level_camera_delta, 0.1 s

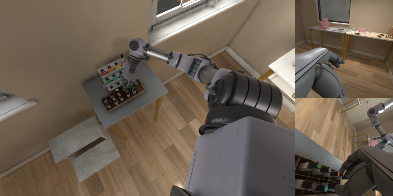R -124 718 407, -53 84 -5, 10 0 -100, 25, tips 15 27 124, 22 67 125, 5 67 125, -11 40 66, -27 37 59. L -477 621 -320, -62 77 13, 32 9 94, 96, tips 15 12 123, 26 -105 124, 5 -106 125, -16 -106 122, -40 -102 103. Base. Camera 1655, 0 92 39, 100 0 0

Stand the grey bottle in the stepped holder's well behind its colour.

R503518481499479506501t500500500i500500500m500500500r500500500l500500500 L500500500
